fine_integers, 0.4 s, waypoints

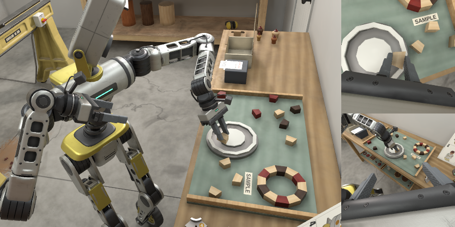R 302 -85 363, 33 79 -53, 95 -26 19, 110. L 435 273 94, 50 1 -87, 2 -100 0, 27. Base. Camera 945 -462 925, -57 53 -63, 72 69 -7
30187,-8470,36293,-18389,-15623,-11980,11000,43464,27337,9393,-30255,-350,-8104,2684,0,0,0

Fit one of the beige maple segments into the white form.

30167,-8454,36311,-18382,-15624,-11981,11000,43443,27222,8684,-30287,-164,-8120,1696,1,-1,-3
